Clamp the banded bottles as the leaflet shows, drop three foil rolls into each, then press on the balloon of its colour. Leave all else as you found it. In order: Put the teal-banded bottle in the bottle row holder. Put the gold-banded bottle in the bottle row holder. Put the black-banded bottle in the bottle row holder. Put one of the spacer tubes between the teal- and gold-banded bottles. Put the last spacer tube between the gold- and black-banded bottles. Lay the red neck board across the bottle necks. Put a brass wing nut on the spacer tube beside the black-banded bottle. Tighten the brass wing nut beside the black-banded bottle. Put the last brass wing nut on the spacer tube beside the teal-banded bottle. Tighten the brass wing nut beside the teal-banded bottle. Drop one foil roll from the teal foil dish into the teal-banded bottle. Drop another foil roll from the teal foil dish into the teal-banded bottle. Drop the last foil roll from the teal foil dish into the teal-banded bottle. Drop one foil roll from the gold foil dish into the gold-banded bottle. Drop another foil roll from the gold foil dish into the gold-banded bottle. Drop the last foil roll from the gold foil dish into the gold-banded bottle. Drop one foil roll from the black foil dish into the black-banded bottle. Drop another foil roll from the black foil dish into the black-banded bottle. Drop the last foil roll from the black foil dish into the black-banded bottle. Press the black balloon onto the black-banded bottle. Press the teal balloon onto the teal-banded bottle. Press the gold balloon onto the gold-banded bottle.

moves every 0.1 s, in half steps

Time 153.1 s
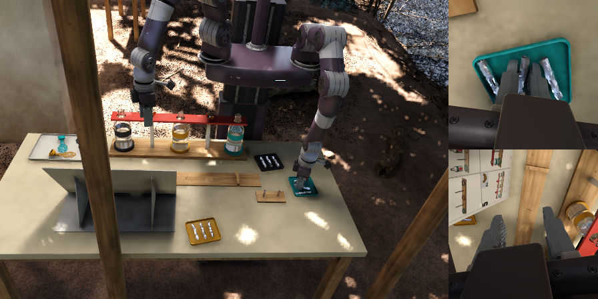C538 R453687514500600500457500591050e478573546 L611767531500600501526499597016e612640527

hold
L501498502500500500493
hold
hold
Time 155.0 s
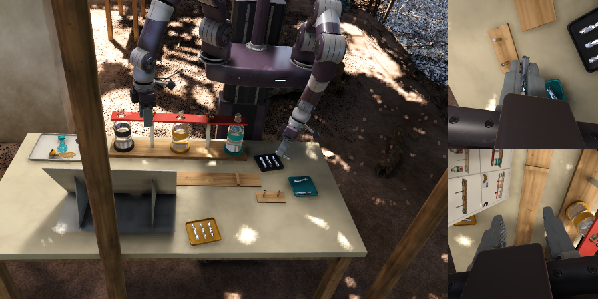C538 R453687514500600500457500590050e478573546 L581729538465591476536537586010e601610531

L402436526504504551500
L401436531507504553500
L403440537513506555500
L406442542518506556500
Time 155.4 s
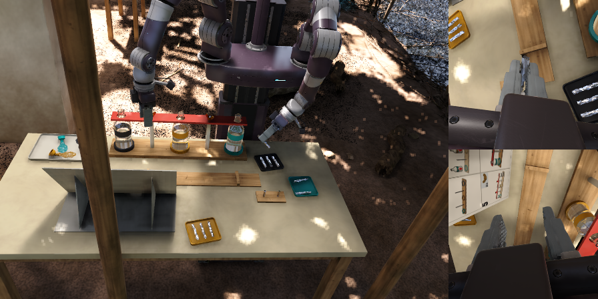C538 R453687514500600500457500591050e478573546 L560716543435574481524543587010e596608531

L413444550523508556500
L422450561526510554500
L433456568530510552500e474558483
Re500502500 L446464579533510550500e477574488
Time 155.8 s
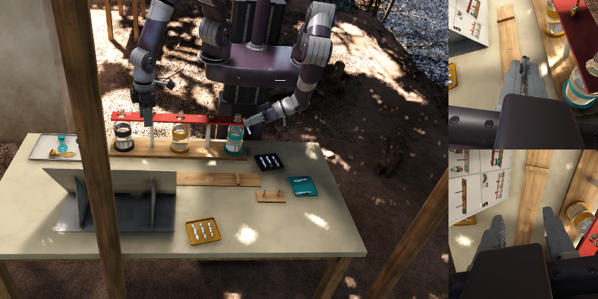C538 R453687514500600500457500591050e478573546 L543705555412548497514532594010e590615529

L462470586535508549500
L478478591537506548500
L493486592536502544500
L506492584533500538500
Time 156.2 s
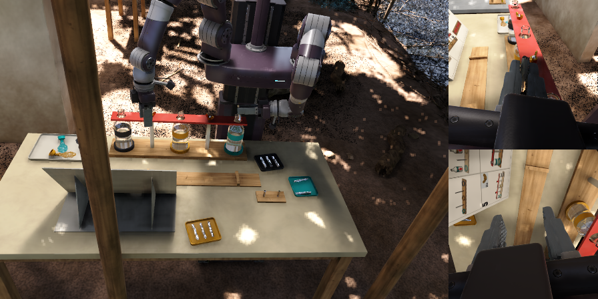C538 R453687514500600500457500591050e478573546 L537701572402516509510511599010e586635531

L515496570527498531500
L512498541515498519500
hold
L502500503
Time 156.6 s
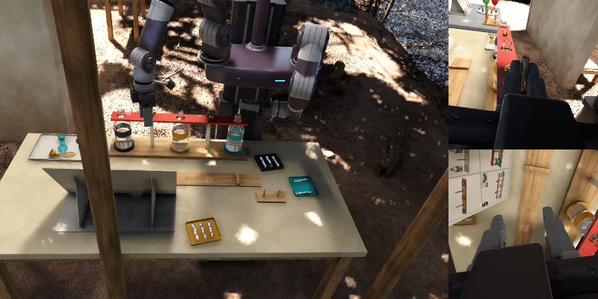C538 R453687514500600500457500591050e478573546 L539700582400500508508500600010e588648534

hold
L502502503
L502516503
L501530502
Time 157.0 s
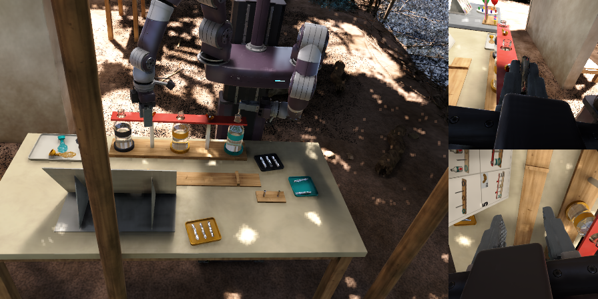C538 R453687514500600500457500591050e478573546 L539702582400500508508500600010e588649535

L501538502
L503538501
L503524501
hold
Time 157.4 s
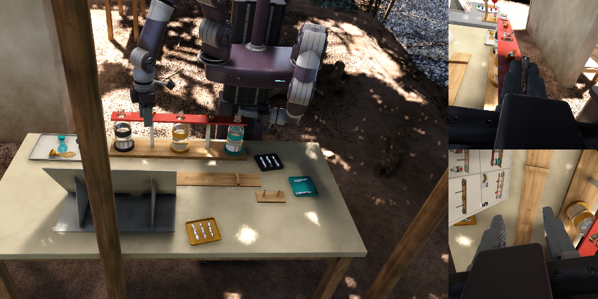C538 R453687514500600500457500591050e478573546 L539709582400500508508500600010e589655536

hold
hold
L501498502502498499514
hold
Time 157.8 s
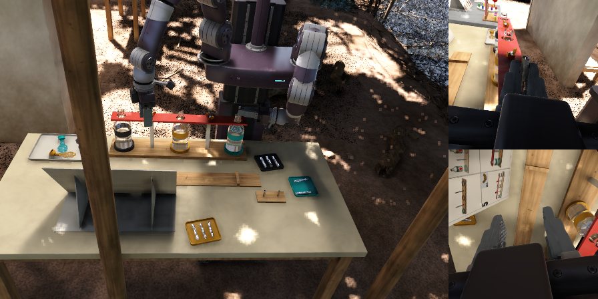C538 R453687514500600500457500591050e478573546 L539709581400500508508499600022e588654536

L502500503500500500500
hold
hold
hold
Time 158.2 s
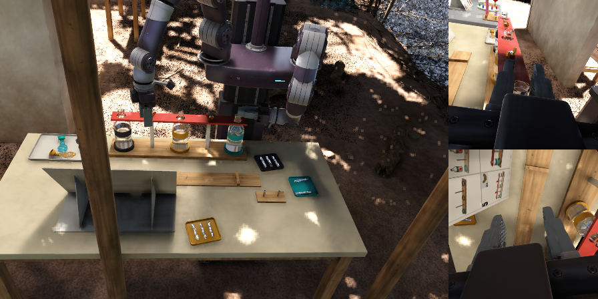C538 R453687514500600500457500591050e478573546 L539709582400501508508499600024e588655536

hold
L499482489494500494506
L495468475487500485500
L495472447479500471500
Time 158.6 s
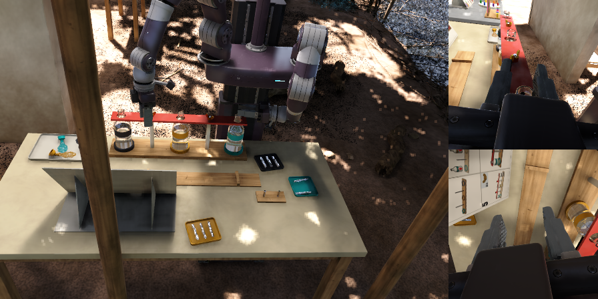C538 R453687514500600500457500591050e478573546 L539706579400506508508503600030e587648534

L498486420473500460500
L508500401471496454500
L524510392471492450500
L548526399475486448500
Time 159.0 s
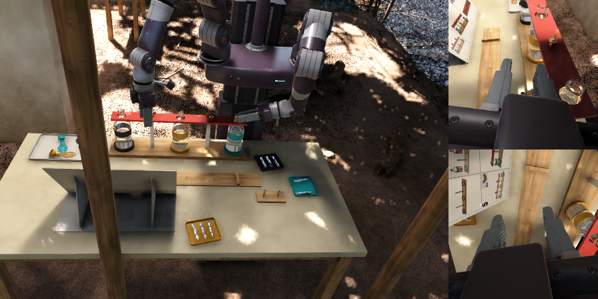C538 R453687514500600500457500591050e478573546 L540706559408539501510521597030e588621529

L569538412482482448500
L587550430486478448500
L598556446491478448500
L606560465495478447500
